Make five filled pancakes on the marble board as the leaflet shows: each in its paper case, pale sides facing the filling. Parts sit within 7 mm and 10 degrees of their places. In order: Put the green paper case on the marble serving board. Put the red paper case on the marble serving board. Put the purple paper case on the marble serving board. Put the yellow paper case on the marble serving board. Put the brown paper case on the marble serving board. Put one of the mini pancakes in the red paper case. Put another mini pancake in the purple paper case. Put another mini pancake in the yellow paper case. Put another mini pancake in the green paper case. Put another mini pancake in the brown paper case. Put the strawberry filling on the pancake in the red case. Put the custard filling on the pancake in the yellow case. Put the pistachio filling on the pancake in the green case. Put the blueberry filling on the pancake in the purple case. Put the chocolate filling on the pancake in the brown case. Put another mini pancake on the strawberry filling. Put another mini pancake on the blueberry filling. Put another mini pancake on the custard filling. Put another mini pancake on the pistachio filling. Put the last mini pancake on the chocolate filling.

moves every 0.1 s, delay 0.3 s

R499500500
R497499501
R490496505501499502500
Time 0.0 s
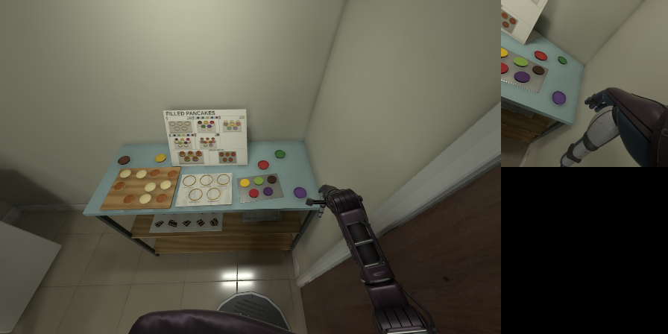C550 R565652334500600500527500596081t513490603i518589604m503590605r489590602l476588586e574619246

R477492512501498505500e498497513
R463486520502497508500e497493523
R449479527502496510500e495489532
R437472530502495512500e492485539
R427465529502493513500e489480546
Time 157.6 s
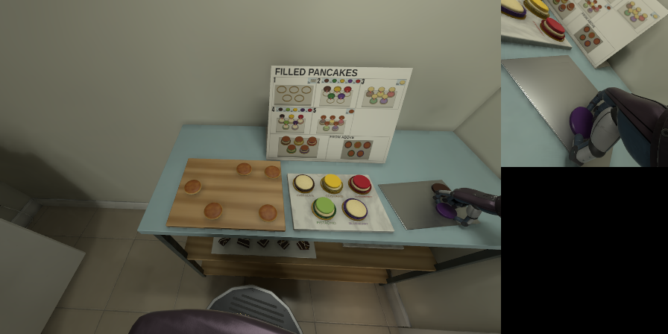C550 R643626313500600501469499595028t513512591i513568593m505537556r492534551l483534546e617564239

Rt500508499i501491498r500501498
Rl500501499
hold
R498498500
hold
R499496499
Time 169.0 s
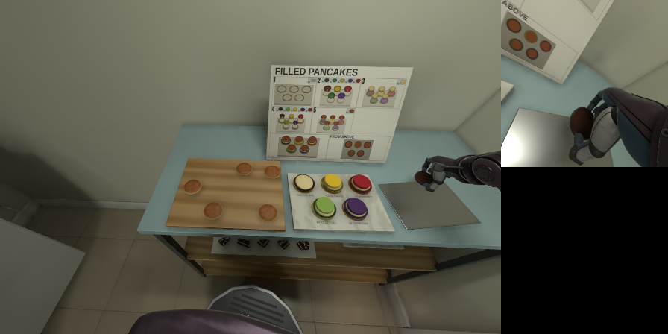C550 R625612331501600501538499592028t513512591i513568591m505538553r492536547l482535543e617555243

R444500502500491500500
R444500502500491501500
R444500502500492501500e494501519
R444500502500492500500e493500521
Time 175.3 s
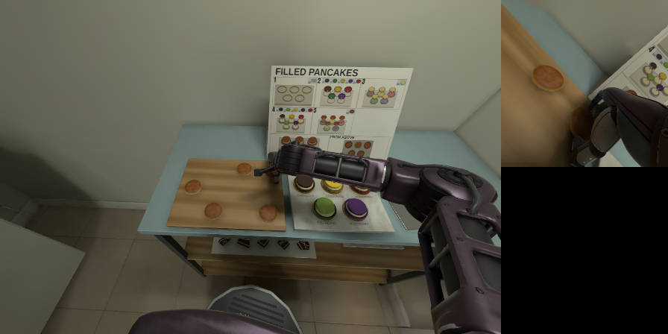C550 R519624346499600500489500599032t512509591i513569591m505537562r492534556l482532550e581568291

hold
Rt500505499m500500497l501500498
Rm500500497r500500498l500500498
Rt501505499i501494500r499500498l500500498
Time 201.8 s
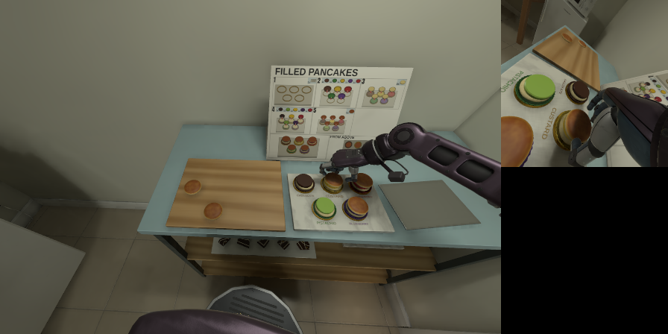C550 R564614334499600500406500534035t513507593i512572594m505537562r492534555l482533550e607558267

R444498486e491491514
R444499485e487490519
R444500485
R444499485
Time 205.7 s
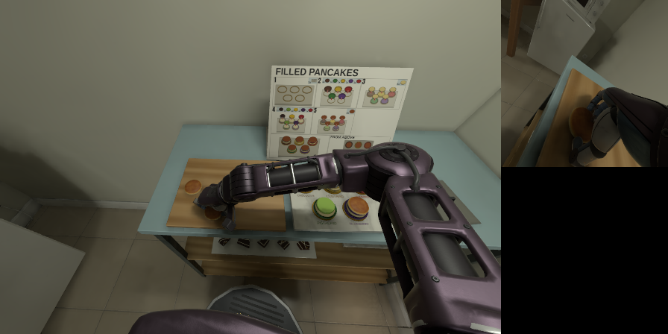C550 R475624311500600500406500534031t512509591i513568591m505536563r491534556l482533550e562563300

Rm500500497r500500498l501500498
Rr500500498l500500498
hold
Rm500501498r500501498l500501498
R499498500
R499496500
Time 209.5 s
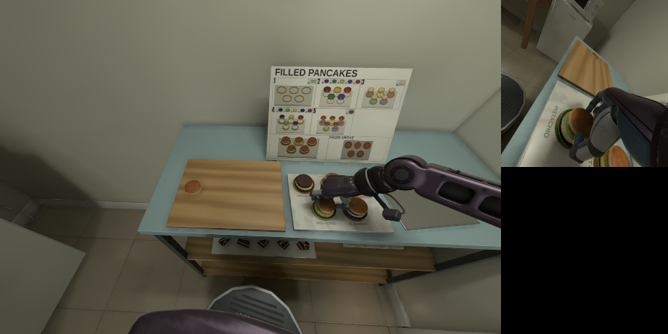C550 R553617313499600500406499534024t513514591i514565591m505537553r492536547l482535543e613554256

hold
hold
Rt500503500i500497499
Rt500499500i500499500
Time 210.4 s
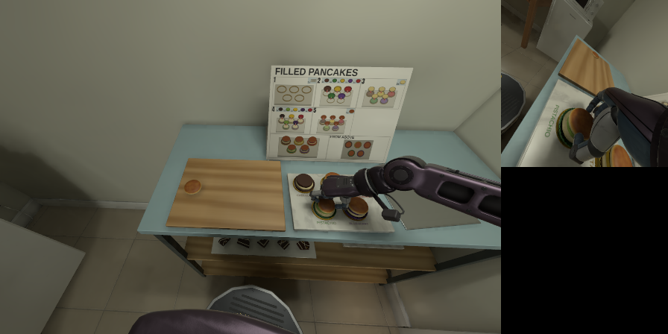C550 R553617313500600500406500534026t513513591i513565591m505537553r492536547l482535543e613553256

Rm500499506r500498505l501498503
Rm500500504r500500503l500499504
R499499499m500500503r499500503
R499498499r500500502
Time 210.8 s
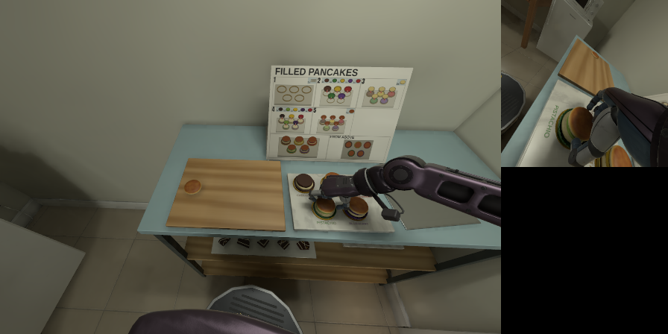C550 R553617313500600500406500534035t513507593i513572594m505537557r492535550l482534545e613553256

R499497500r500499502l500500502
R499495500
R499492500
R494487500
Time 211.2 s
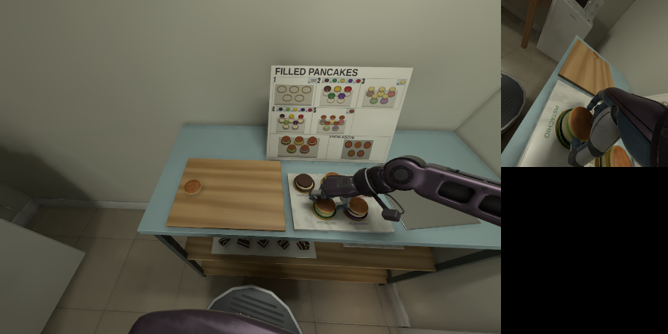C550 R553617313500600500406500534035t513507593i512572594m505536562r491535554l482533549e613553256

R485484502
R471485505
R458490508500501500500
R449495509e480488536
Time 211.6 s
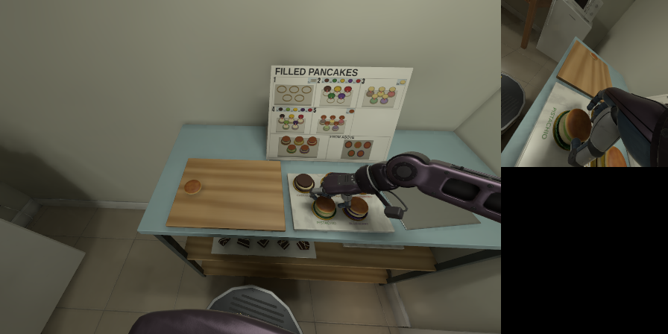C550 R553614313500600500406500534035t513507593i512572594m505536562r492534555l482533550e613552256

R446498509500501500500
R446499509500501500500
R446500509
R447500510e463495537
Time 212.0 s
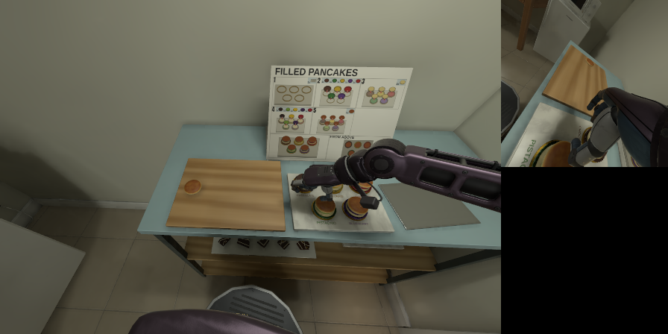C550 R538610316500600500406500535035t513507593i512572594m505536562r492534555l482533550e607548267

R446500509501501501500
R446499509501502500500
R447499509
R447500509500501500500
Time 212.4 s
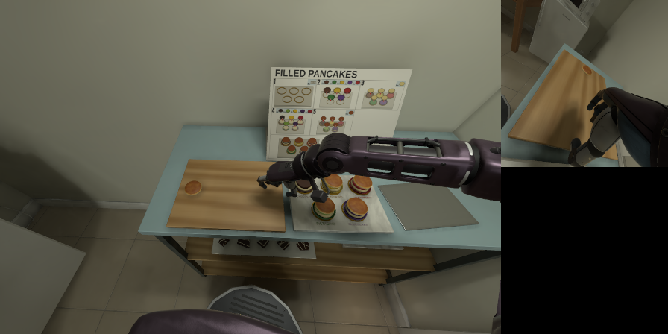C550 R516610320500600499407500536035t513507593i512572594m505536562r492534555l482533550e594546283

R447500510500501501500e455501522
R447499510
R446500509501502500500
R447503509e452513513
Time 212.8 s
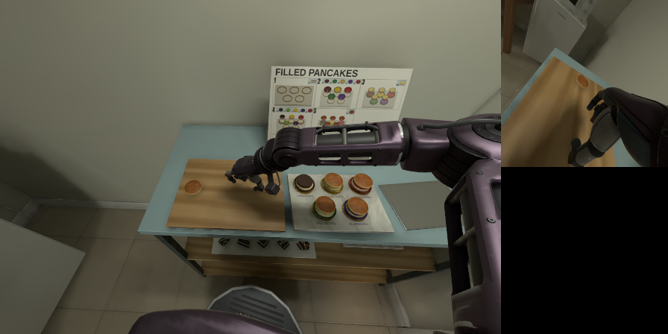C550 R494610324500600499407500537035t513507593i512572594m505536562r492534555l482533550e576546295

R447508509
R455513509
R465517507501501501500
R478518504e483551497
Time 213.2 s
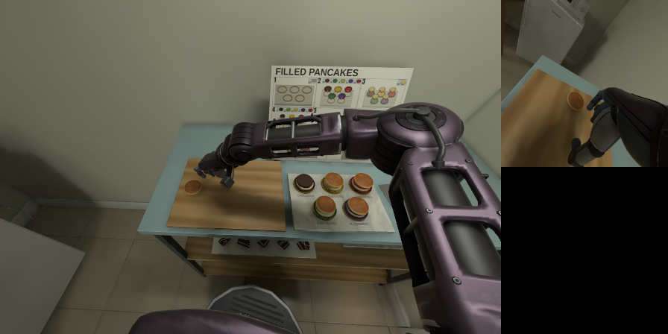C550 R473610328500600499408500539035t513507593i512572594m505536562r492534555l482533550e556547302

R488516502e494550495
R497512502e498533495
R499507500e498512498
R499504499e500509498
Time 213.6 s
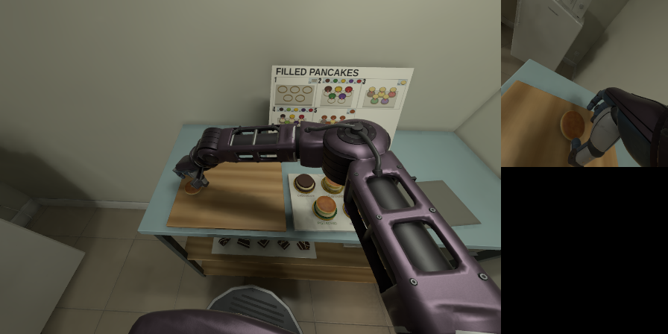C550 R457616330499600500408500540035t513507593i512572594m505536562r492534555l482533550e542559303

hold
hold
hold
R500503499t500502498i501498497
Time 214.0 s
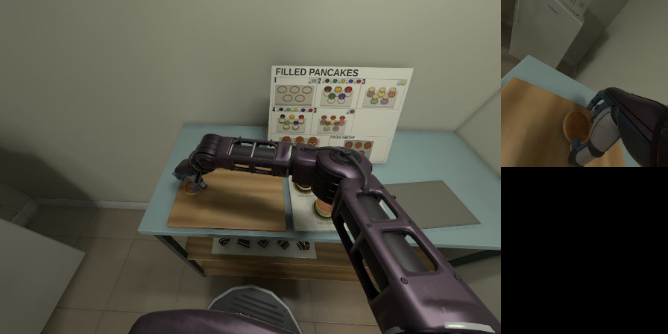C550 R456619331499600500408499540035t513507593i512572594m505536562r492534555l482533550e541568302

R500507499t500502501i501497500e499509498
R500511499t500506499i501494498m500500498r500500498l500500498e498514497
R500511500t500501500i500499500m500500501r500500501l501500500e499514496
R500508499t500500498i500501499m500500501r500500501e499509498
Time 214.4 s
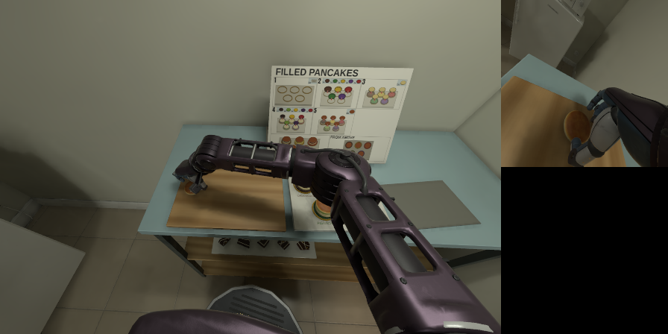C550 R456621331499600500408499540033t513508593i513571593m505536562r492534555l482533550e541569301

R500506499t499498498i499502499l500500501e499505499
Re499501500
hold
hold
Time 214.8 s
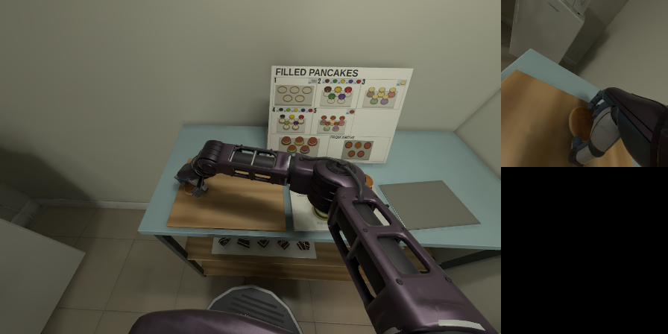C550 R456624331499600500408499540032t513509592i513570592m505536562r492534556l483533550e541574300

hold
Rt500503500i500497500m500500499r500500499
R500501500t501505499i501494499m500500498r500500498l501500498
Rm500500497r500500497
Rt501504499i501494499m500500497
Rt500503500m500500497r500500498l500500498
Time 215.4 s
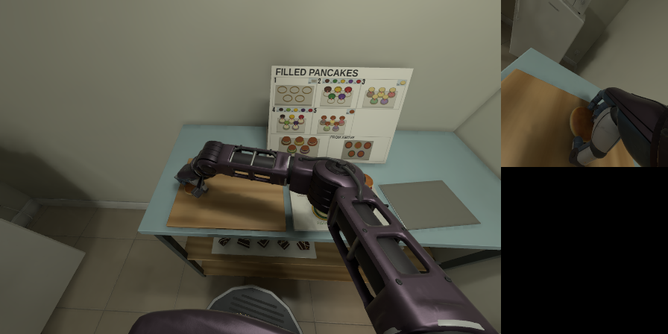C550 R456624331499600500408499540031t512509591i513570591m505536562r492534555l482533550e541574300

Rm500500497r500500498l500500498
Rt499503500r500500498
hold
R500500500m500501498r500501498l500501499
R500499500t500505499i501495499
R500496500
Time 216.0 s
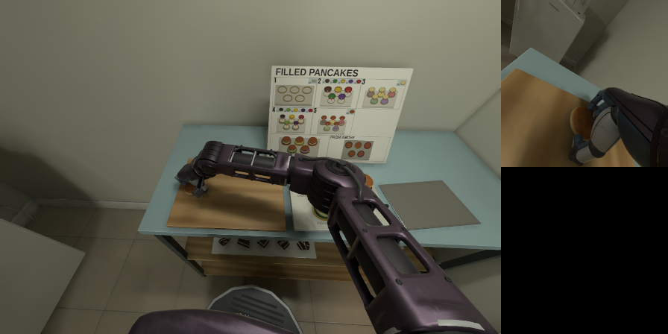C550 R456625331499600500408499540029t513511591i513568591m505536557r492534551l482533546e541574300

R500493499
R499492499i500495500r499501499l500501499
R499491499
R499493499t500504499i500494499m500500498r500501498l500501498
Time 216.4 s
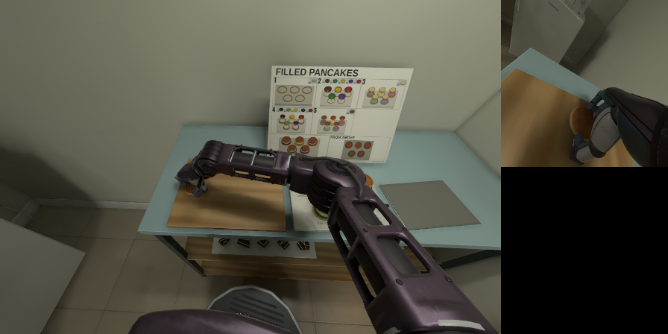C550 R456624331499600500408499540027t513513590i514567591m505537555r492534550l482534545e541574300

R500496499
hold
hold
hold
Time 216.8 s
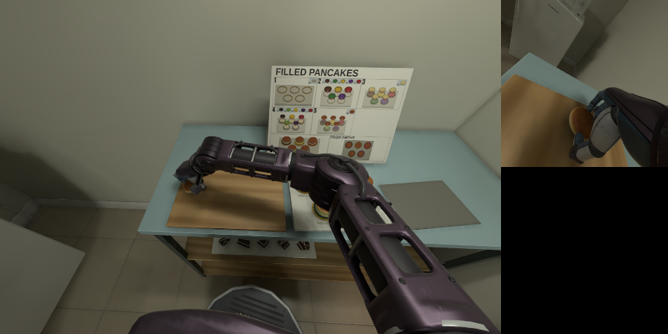C550 R456621331499600500408499540026t513513590i513567592m505537555r491535549l482535544e541572301

R503493500
R508486500
R519482500
R531483500
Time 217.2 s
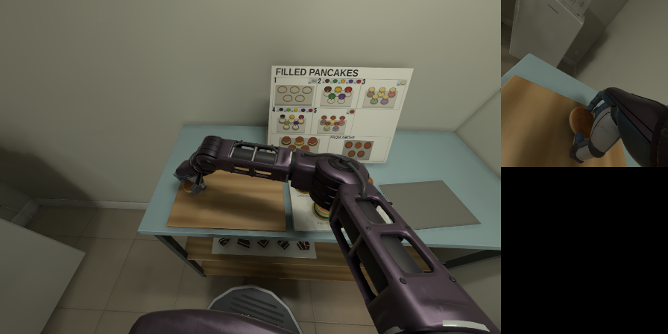C550 R456620331499600500408499540025t513514590i513566591m505537553r492536548l482535543e541572301

R543487501
R551493501
R554498501
R555499501499500499500
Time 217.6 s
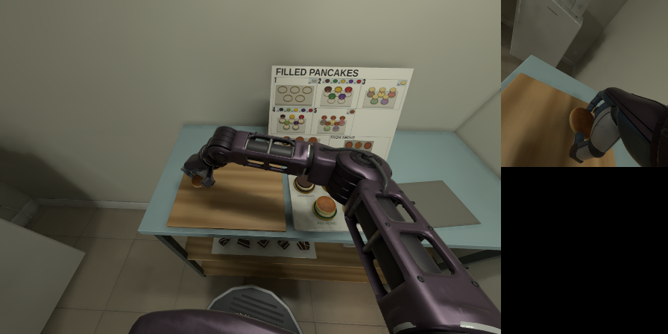C550 R466614331499600501408499540025t513514590i513566591m505537553r492536548l482535543e549569301

R555500501
R554500501t500504500i501494499r499501499
R554501501e540496479
R553500501e538495477
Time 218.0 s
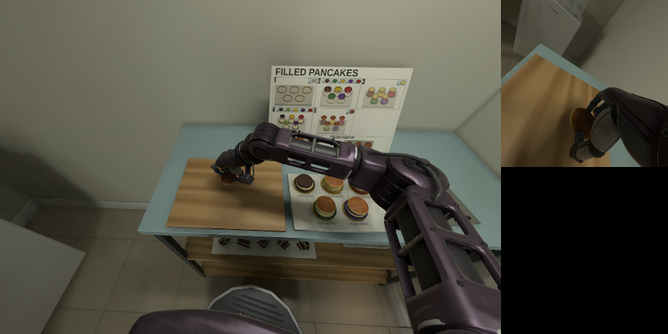C550 R488612332499600500409499540025t513514590i513566591m505537553r492536548l482535543e568568297

R554500502e534498476
R554500502t500506499e531499475
R554500501e529498474
R552500501e525499475
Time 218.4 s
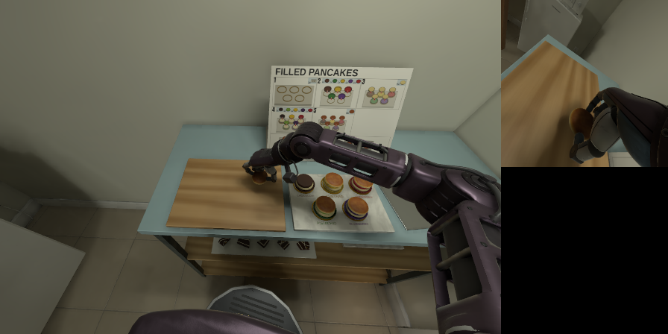C550 R511612333499600500408499540025t513514591i513565591m505537553r491536547l482535543e585567288

R545501501e520498479
R536503501
R526505501
R516507501
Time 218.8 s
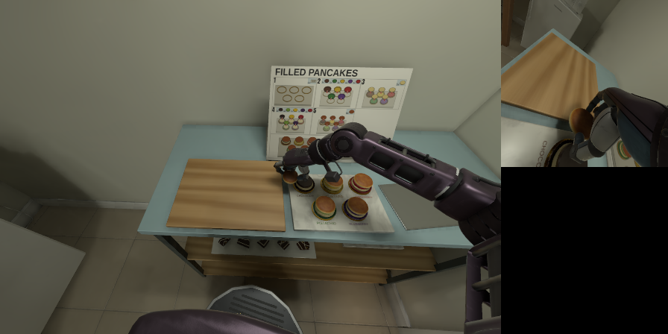C550 R533613334499600500408499540025t513514591i513565591m505537553r491536547l482535543e597567277

R507508500
R502508500
R499505499
R498503499
